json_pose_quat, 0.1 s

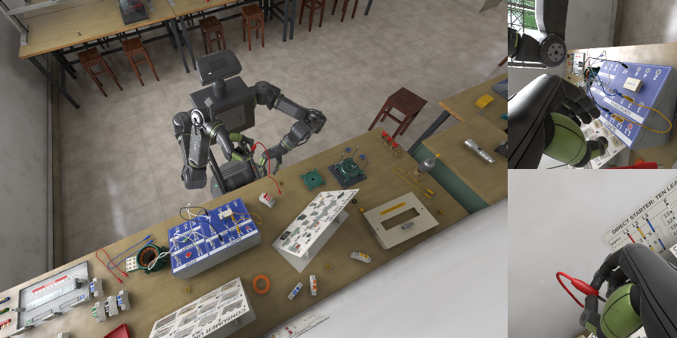R 509 -62 1406, 55 80 -23, 83 -56 1, 0, tips 18 36 106, 19 56 107, 7 45 62, -10 43 56, -22 42 51. L 470 18 1148, 47 -35 -81, 59 81 0, 25, tips 15 -27 124, 21 -67 125, 4 -67 126, -13 -68 122, -27 -70 109. Base. Camera 899 -245 2018, -47 21 -86, 46 88 -4
{"right": {"position": [0.509, -0.062, 1.406], "rotation": [0.287, -0.693, -0.368, -0.549], "gripper": 0.000, "thumb": [0.018, 0.036, 0.106], "index": [0.019, 0.056, 0.107], "middle": [0.007, 0.045, 0.062], "ring": [-0.010, 0.043, 0.056], "little": [-0.022, 0.042, 0.051]}, "left": {"position": [0.470, 0.018, 1.148], "rotation": [0.292, 0.295, 0.905, -0.098], "gripper": 0.025, "thumb": [0.015, -0.027, 0.124], "index": [0.021, -0.067, 0.125], "middle": [0.004, -0.067, 0.126], "ring": [-0.013, -0.068, 0.122], "little": [-0.027, -0.070, 0.109]}, "base": [0.000, 0.000, 0.000]}

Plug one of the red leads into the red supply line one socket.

{"right": {"position": [0.509, -0.061, 1.405], "rotation": [0.287, -0.694, -0.368, -0.549], "thumb": [0.021, 0.045, 0.103], "index": [0.021, 0.047, 0.102], "middle": [0.007, 0.045, 0.063], "ring": [-0.010, 0.043, 0.055], "little": [-0.021, 0.041, 0.051]}, "left": {"position": [0.470, 0.019, 1.148], "rotation": [0.292, 0.294, 0.905, -0.099], "thumb": [0.014, -0.026, 0.124], "middle": [0.004, -0.067, 0.125], "ring": [-0.013, -0.067, 0.122], "little": [-0.028, -0.070, 0.110]}, "base": [-0.001, -0.012, -0.002]}
